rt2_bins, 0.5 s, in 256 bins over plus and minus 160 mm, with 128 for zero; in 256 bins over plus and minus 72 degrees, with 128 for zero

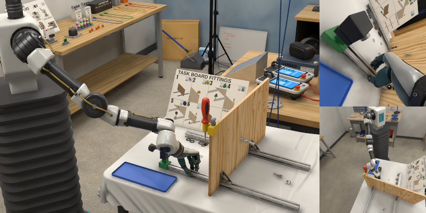R 570 -459 772, 22 -30 -93, 81 59 0, 18, tips 15 30 124, 24 63 125, 6 64 125, -9 40 59, -21 39 53. Base. Camera -103 -1890 1853, 32 84 -44, 93 -37 -3

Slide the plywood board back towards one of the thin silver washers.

0 124 143 128 127 128 126 245 128 128 128 128 128 128 128 128 128 127 129 127 128 129 127 128 128 128
